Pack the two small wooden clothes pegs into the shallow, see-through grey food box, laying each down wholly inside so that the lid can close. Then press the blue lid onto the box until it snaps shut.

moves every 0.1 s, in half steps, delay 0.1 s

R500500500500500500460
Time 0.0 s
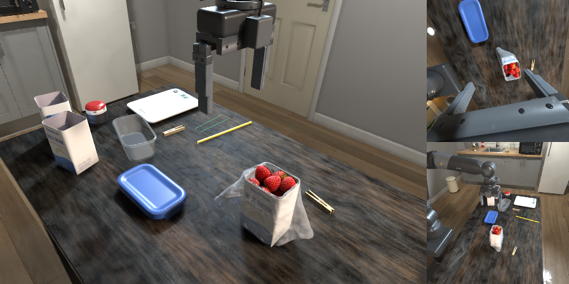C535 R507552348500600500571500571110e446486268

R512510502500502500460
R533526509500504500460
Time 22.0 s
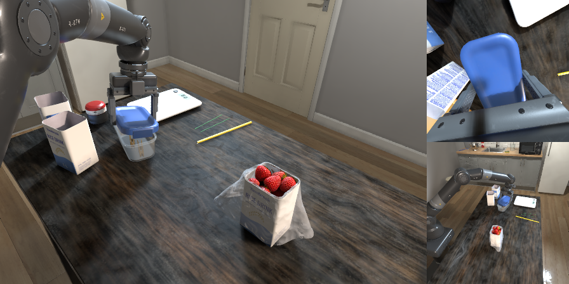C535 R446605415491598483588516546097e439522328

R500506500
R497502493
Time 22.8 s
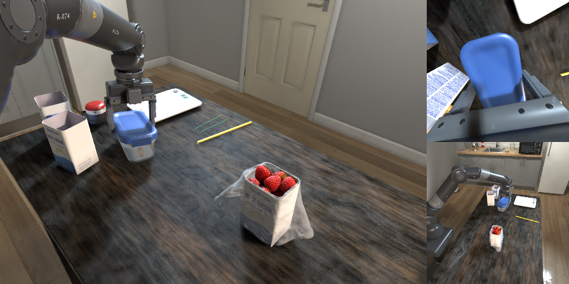C535 R445608413495600493588507547097e438515322

R499510496512498492500
hold
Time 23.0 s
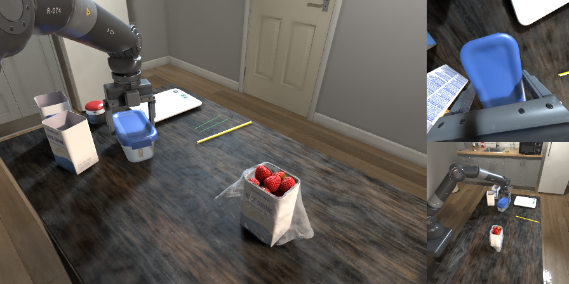C535 R445609412498600499588502547097e437512319

hold
R500506498
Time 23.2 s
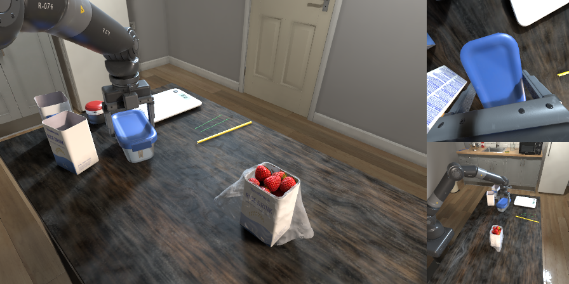C535 R445609412499600501588501547097e437512319

hold
hold
R500502498495500503500
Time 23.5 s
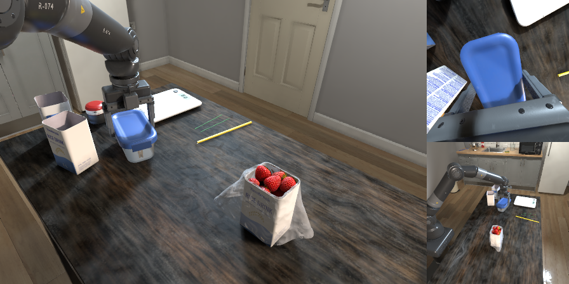C535 R445609412499600501588501547097e437512319

R500498500493500507500
R500498500
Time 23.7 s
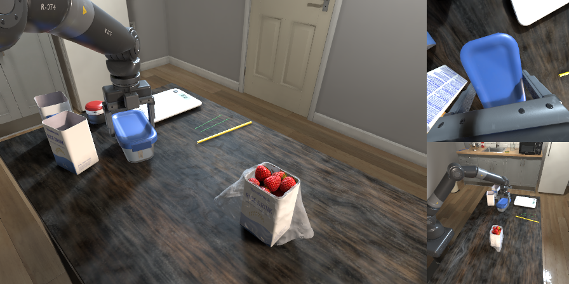C535 R445609412496600498588504547097e438513320

R498498500498500502500
R498500498500500500500
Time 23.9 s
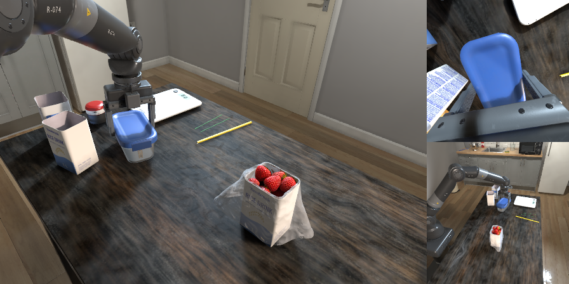C535 R445609412496600498588505547097e438513320

R498502500500500498500
R498502500503500496500
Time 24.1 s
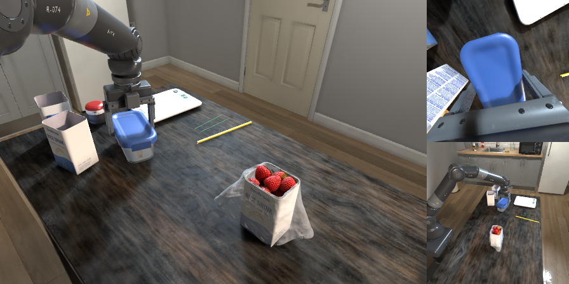C535 R445609412496600498588504547097e438513320

R498502500503500496500
R498500500503500495500
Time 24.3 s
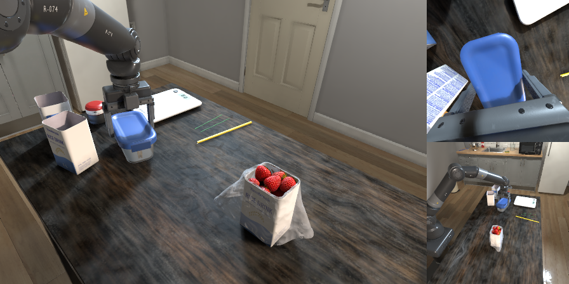C535 R445610412497600499588503547097e437513320

R498502500
hold
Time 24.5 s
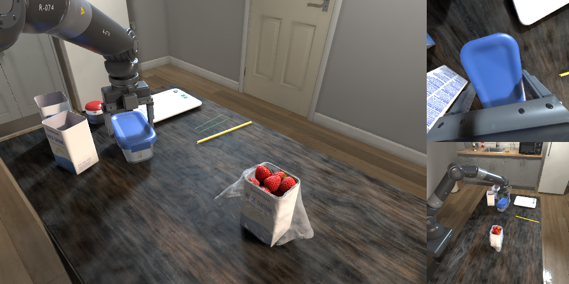C535 R444610412499600500588501547097e436512319

R502502500500500498500
hold
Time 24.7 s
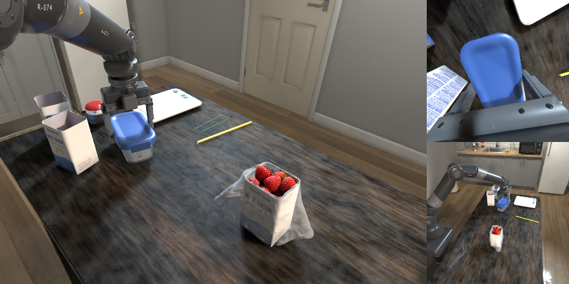C535 R445610412500600500588500547097e436512319

hold
R500506498
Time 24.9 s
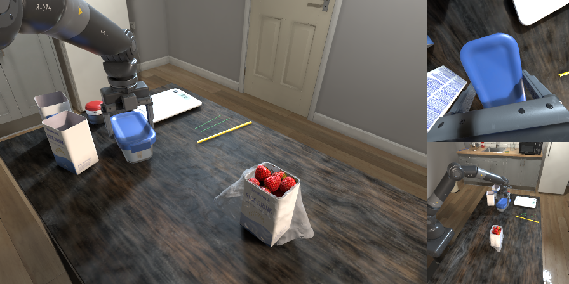C535 R445610412500600500588500548097e436512319

R500512498
R500516500
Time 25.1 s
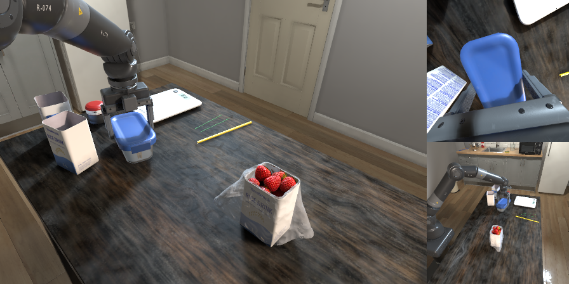C535 R445611412500600500588500548097e436512320

R500522500
R500522500
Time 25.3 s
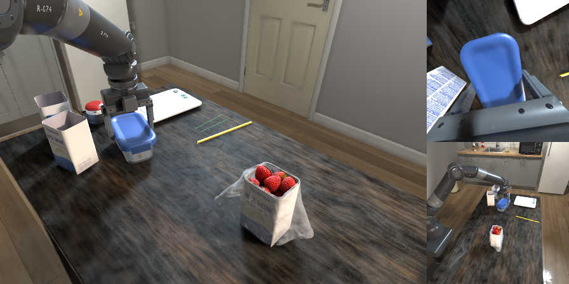C535 R445611412500600500588500548097e436513320

hold
R500514498
R500504498
hold
hold
R500500500
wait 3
R500500500500500500511
hold
hold
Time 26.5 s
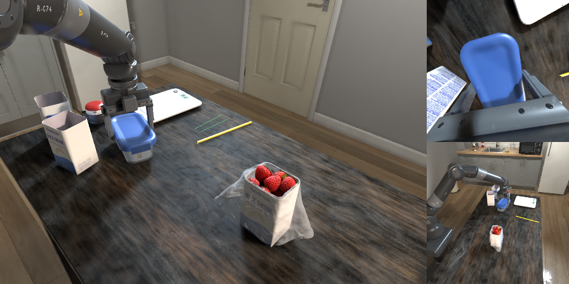C535 R445611412500600500588500548097e436513320

hold
hold
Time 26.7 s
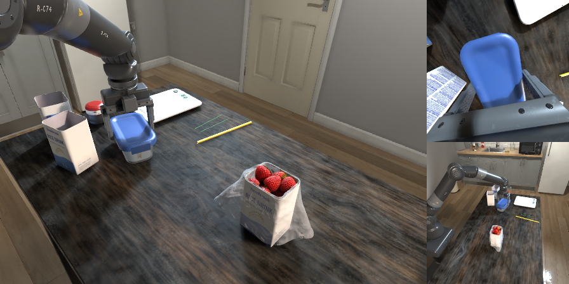C535 R445611412500600500588500548108e436513320

hold
R500498500
R500486500
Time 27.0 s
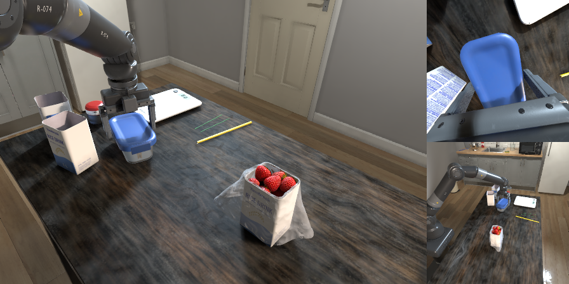C535 R445611412500600500588500548108e436513320

R500472500
R500456500
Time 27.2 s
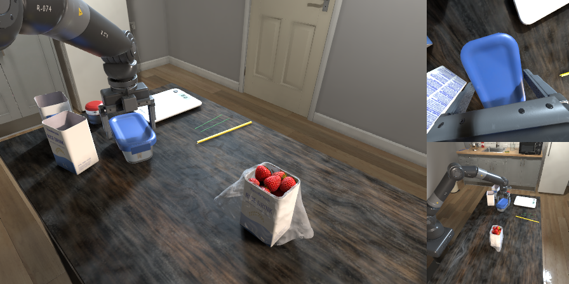C535 R444609412500600500588500548108e436512319

R500442498
R500430500
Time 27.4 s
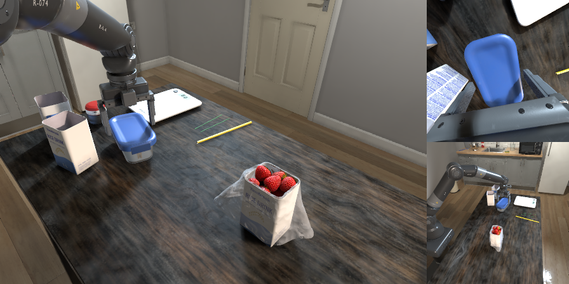C535 R444604412500600500588500548108e436510317

R500428500
R500434500
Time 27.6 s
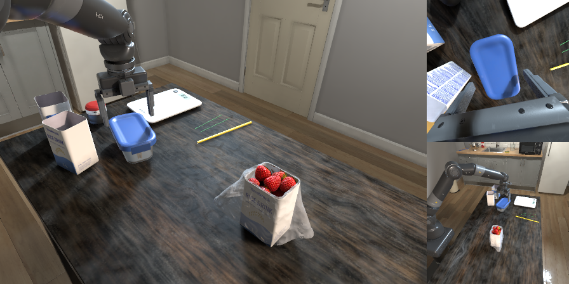C535 R444596412500600500588500548108e436508315

R500444500
R500468500
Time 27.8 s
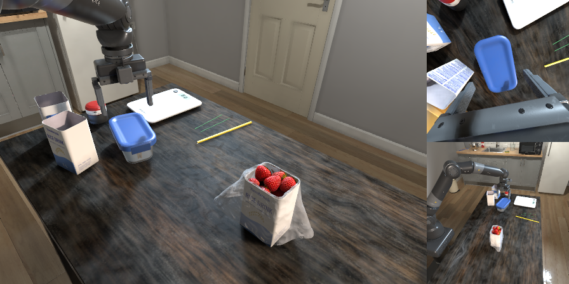C535 R445589412500600500588500548108e435507314

R500488500
hold
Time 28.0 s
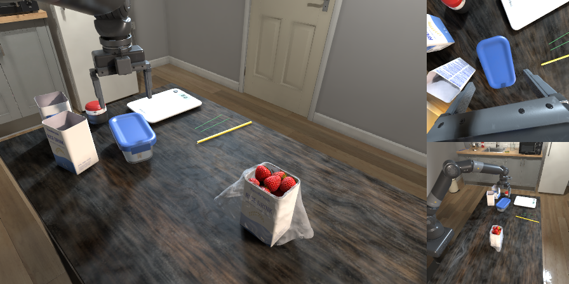C535 R444587412500600500588500548108e435507314

hold
hold
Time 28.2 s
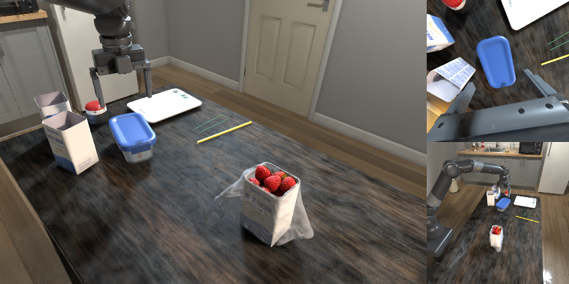C535 R444586412500600500588500548108e435507314

hold
hold
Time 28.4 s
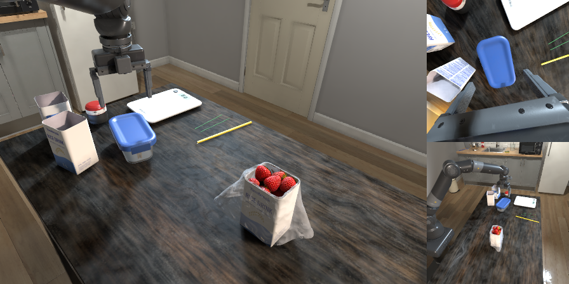C535 R444586412500600500588500548108e435507314

hold
hold
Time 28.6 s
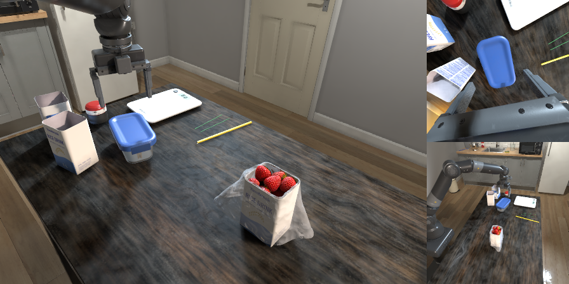C535 R444586412500600500588500548108e435507314

hold
hold
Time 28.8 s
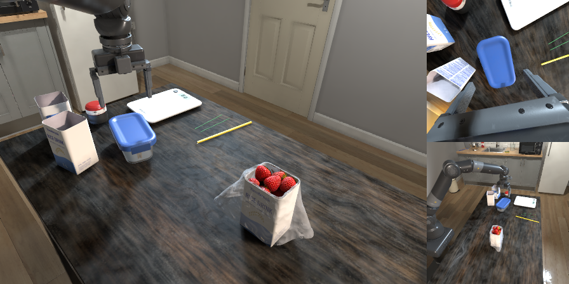C535 R444586412500600500588500548108e435507314

done
